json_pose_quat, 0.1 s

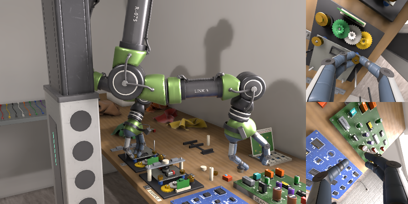R 329 -364 948, 35 -20 -91, 76 -51 41, 37, tips 0 -28 145, 12 27 146, -12 26 146. L 150 109 841, 1 0 -100, -93 -38 -1, 9, tips 0 13 145, 12 -12 146, -12 -13 146. Base. Camera -331 -967 1330, 46 86 -22, 88 -47 -2
{"right": {"position": [0.329, -0.364, 0.948], "rotation": [0.178, 0.861, 0.464, 0.110], "gripper": 0.037, "thumb": [0.000, -0.028, 0.145], "index": [0.012, 0.027, 0.146], "middle": [-0.012, 0.026, 0.146]}, "left": {"position": [0.150, 0.109, 0.841], "rotation": [0.002, -0.829, 0.559, -0.005], "gripper": 0.009, "thumb": [0.000, 0.013, 0.145], "index": [0.012, -0.012, 0.146], "middle": [-0.012, -0.013, 0.146]}, "base": [0.000, 0.000, 0.000]}

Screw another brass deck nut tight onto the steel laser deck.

{"right": {"rotation": [0.179, 0.860, 0.464, 0.110], "index": [0.012, 0.027, 0.147], "middle": [-0.012, 0.027, 0.146]}, "left": {"position": [0.151, 0.111, 0.842], "rotation": [0.002, -0.626, 0.780, -0.001], "gripper": 0.000, "thumb": [0.000, 0.001, 0.140], "index": [0.012, -0.003, 0.142], "middle": [-0.012, -0.004, 0.143]}}
